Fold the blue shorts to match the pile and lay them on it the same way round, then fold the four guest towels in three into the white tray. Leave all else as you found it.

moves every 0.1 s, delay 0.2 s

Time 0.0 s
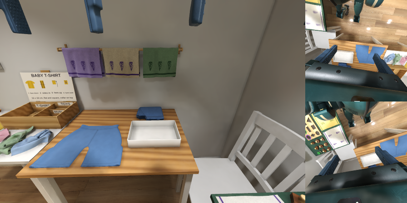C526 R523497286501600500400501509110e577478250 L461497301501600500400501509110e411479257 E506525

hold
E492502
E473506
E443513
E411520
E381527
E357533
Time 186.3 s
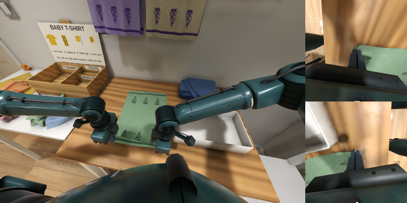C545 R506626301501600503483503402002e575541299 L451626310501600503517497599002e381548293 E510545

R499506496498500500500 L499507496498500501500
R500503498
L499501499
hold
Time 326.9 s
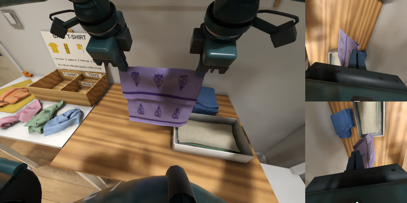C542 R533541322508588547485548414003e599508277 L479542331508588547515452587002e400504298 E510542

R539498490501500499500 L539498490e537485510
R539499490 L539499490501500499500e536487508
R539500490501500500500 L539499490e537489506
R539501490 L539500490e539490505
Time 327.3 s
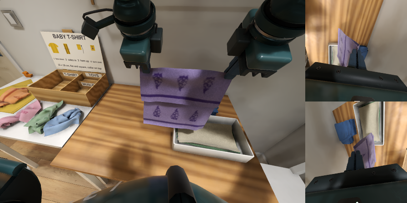C542 R549541318508587549485549414003e612513265 L496541327508587548515451586002e416497302 E510542

R541501489 L541501489e541492504
R542502488499500500500 L542502489e542493502
R542503488498500500500 L542503489499501500500e543495500
R540504489 L540504489
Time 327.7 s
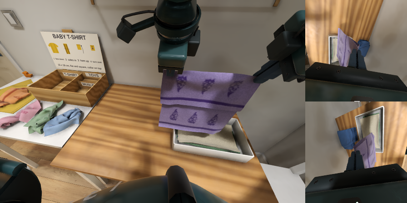C542 R566541314508587549485550414003e623520251 L513542323508587549514451586002e433494304 E510542

R536505490499501500500 L535505490499500500500
R528506492499501500500 L527505492499500500500
R520506493498500500500 L520506494
R511508495498500500500 L512509496498500500500
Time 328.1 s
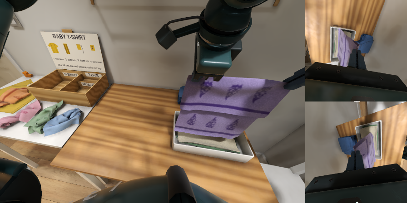C542 R581543309508588547485548414003e628527239 L528544319508588547515453587002e449493303 E510542

R506512496497500500500 L506512497497500500500
R503517497497500500500 L503516497497500500500
R503520498497500500500 L502520497497500500500
R502522498497500500500 L502523497497500500500e504507505
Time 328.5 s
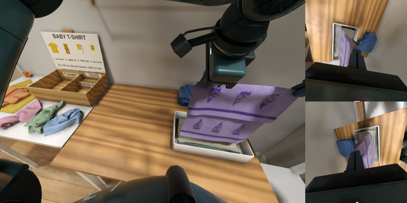C542 R585548308507590544485544412003e629530235 L531549317508590544515456588002e453496305 E510542

R501523498497500501500 L501523498497500501500e503507504
R500515499 L500515499
hold
R500500500
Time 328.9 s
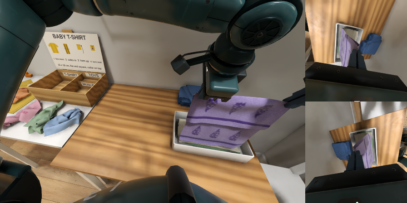C542 R585556307507591540484541410003e630532233 L532557316507591540515459590002e454498306 E510542

hold
L500500500
hold
hold
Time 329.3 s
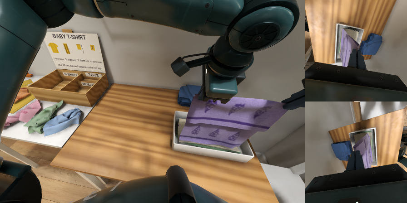C542 R585556307507591540484541410003e630532233 L532557316507591540515459590002e454498306 E510542

hold
E496500
E476500
E446500
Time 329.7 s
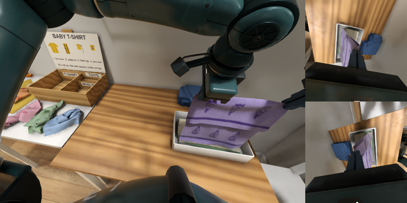C542 R585556307507591541484541410003e630532234 L532557316507591540515459590002e454498306 E510542

E417500
E404500
E412500
E439500
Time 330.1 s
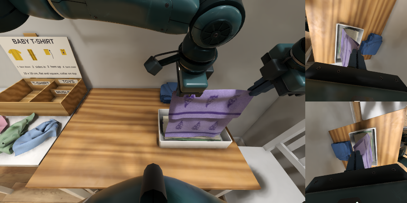C542 R561556328495591541509541409003e623532270 L507557323495591541490459591002e434498292 E494542

hold
hold
hold
hold
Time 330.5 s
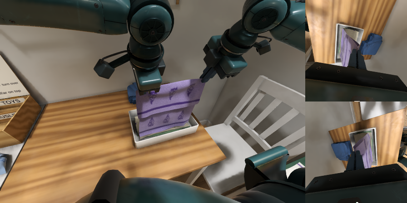C542 R538556340487591539528541413003e612532295 L487557323487591539472459587002e423498278 E482542

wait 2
R501502497 L501502498
R501504495 L501504496
R501506496 L501507496
R500508500 L500508499
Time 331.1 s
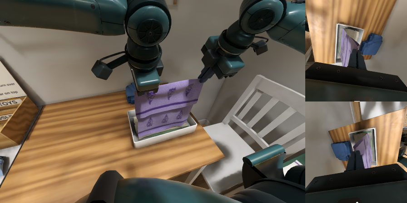C542 R538557339487591539529541413003e612533295 L487558322487591539471459587002e422499278 E482542

R498510508 L498510508
R495512516e495498506 L495512516
R493518523499500499500 L493518523499500499500
R491523527498500499500 L491523527498500499500
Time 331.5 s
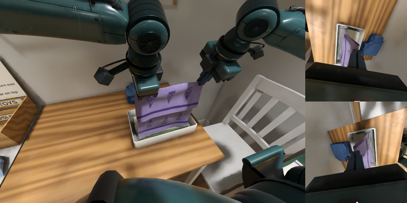C542 R537561342487591539528541413003e612533296 L486562325487591539471459587002e422501279 E482542

R491525526498500499500 L492524526497500499500
R492523523498500499500 L492523524498500499500
R494521520 L493521521498500499500e501513507
R494520519498500500500 L494520519
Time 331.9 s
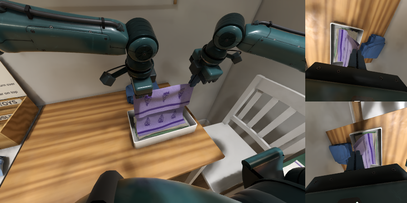C542 R534571352489593536529537412003e607534302 L482571335488593535471463588002e422509283 E482542

R494520519498500500500 L495520519498500499500
R494520519498500499500 L494520519498501499500
R494519519498500499500 L493519519498500499500
R494519519497500499500 L494519519497500499500
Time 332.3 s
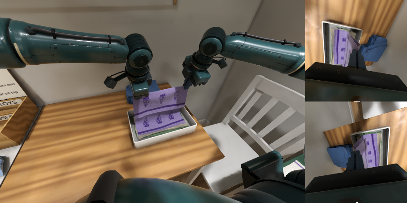C542 R531579360489594533529535411003e603535307 L480580343489594533471466589002e422515286 E482542

R494519519497500499500 L494519519497500499500
R494519519497500499500 L494518519497500499500
R493518518497500499500 L494518519497500499500
R494516517e484501512 L494517517497500499500
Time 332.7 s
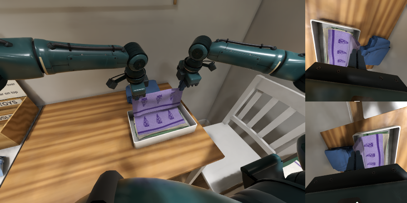C542 R529588368491595528530530409003e597537312 L477588351491595529470470591002e424523289 E482542

R497510511499500500500 L496511511
R499503504
hold
hold
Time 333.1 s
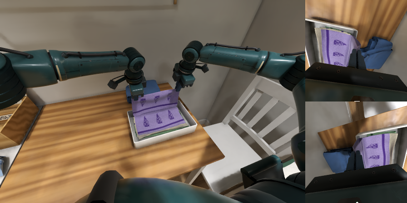C542 R527592373491596526530528409003e593538315 L475593356492596526470473591002e426527290 E482542

hold
hold
hold
hold
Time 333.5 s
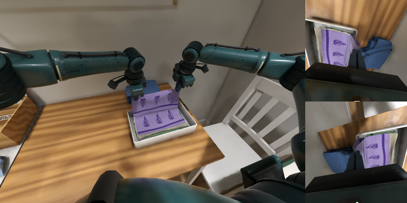C542 R527592373491596527530528409003e593538315 L475593356492596526470473591002e426527290 E482542

hold
hold
hold
hold
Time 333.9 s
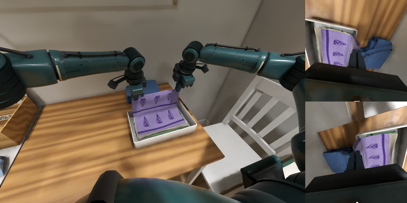C542 R527592373491596527530528409003e593538315 L475593356492596526470473591002e426527290 E482542

hold
hold
hold
hold
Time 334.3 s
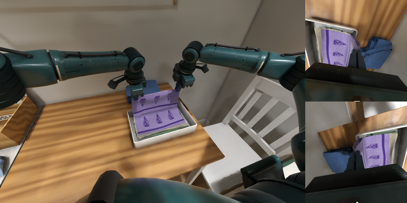C542 R527592373491596527530528409003e593538315 L475593356492596526470472591002e426527290 E482542

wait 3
R499503502 L500503502
R499506503499500499500 L499506503
R500511499498500499500 L500511499498500499500
R502514494496500499500 L502515493496500499500
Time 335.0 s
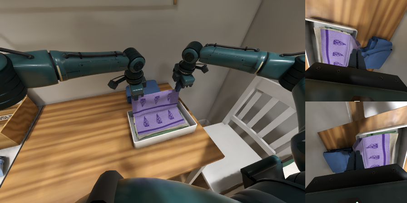C542 R527593374491596526530527409003e592538316 L475594357491596526470472591002e426528291 E482542

R504517487496500499500 L505518487495500499500e501506501
R506518483495500498500 L506518483495500499500
R507519479495500498500 L507519479496500498500
R508519477495500499500 L507520476495500498500
